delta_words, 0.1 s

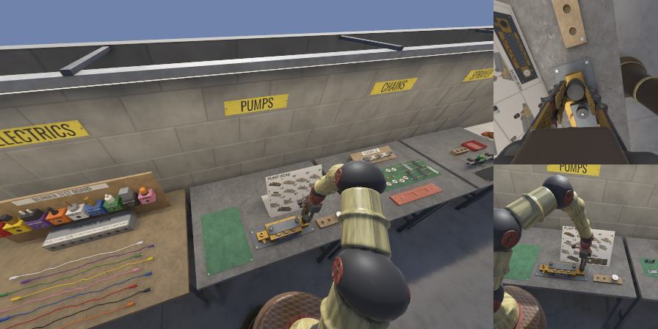R 373 950 517, 0 100 0, 6 0 -100, 40. Base. Camera 1058, 0 69 72, 100 0 0

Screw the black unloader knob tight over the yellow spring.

R left 1 near 1 cw 31 close 9 B500500500
